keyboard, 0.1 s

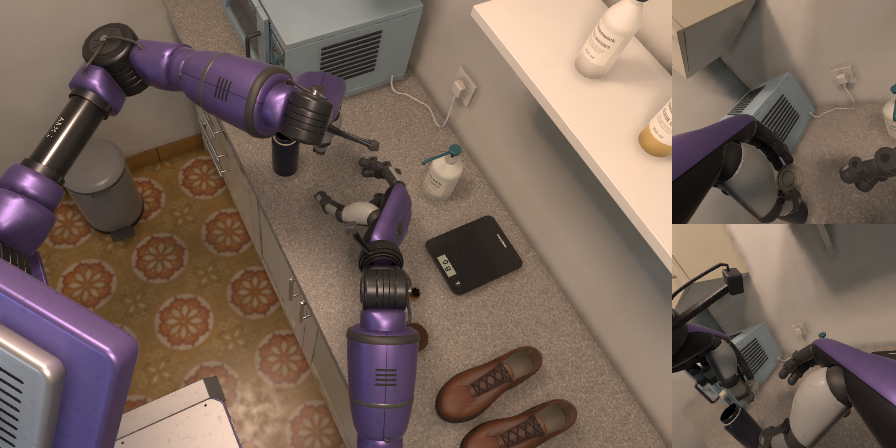R 121 1133 697, -56 47 68, 77 0 63, 110, tips 27 14 218, 42 149 220, 11 150 219, -17 70 115, -37 68 104. L 65 1120 833, 0 99 11, -14 11 -98, 54, tips 26 -39 217, 42 -118 219, 11 -121 219, -17 -75 98, -39 -74 89. Camera 1344, 8 88 46, 100 -8 0

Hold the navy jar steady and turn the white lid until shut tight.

R> a11 f9 w13 x1 L> a11 f1 w4 q3 x15
